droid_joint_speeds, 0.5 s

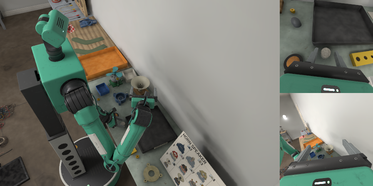R joints 8 30 40 137 -73 88 -19, 398 -309 1379, 50 85 -15, 86 -51 -3, 110. L joints 8 9 -83 97 -35 -74 -105, 326 -109 846, 70 -18 -70, -25 -97 0, 56. Torso joints 853. Base. Camera 32 -954 2183, 31 59 -75, 88 -47 0

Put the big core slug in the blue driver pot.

[0.00, 0.00, 0.00, 0.00, 0.00, 0.00, 0.00, 0.00, 0.01, -0.01, -0.01, -0.06, -0.02, 0.06, 0.03, 0.86, 0.000, 0.000, 0.000, 0.000]
